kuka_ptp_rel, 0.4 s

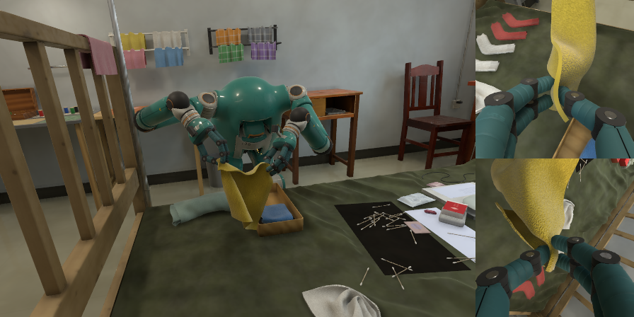R joints 90 82 -30 96 92 -63 -19, 688 -259 337, 54 45 -71, 38 62 68, 0, tips 0 -12 145, 12 4 147, -12 6 147. L joints 89 21 -21 96 44 -77 75, 652 -96 269, 43 -66 -61, -89 -42 -17, 0, tips 0 8 147, 12 -8 148, -12 -8 148. Torso joints 171. Base. Camera 1448 -365 597, -93 19 -32, 22 97 -6

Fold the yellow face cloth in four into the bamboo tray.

R: PTP_REL {A1 -1.79, A2 -0.19, A3 -1.69, A4 2.77, A5 -8.56, A6 2.97, A7 18.13}
L: PTP_REL {A1 4.15, A2 0.63, A3 -3.70, A4 1.28, A5 -6.94, A6 -5.84, A7 3.74}
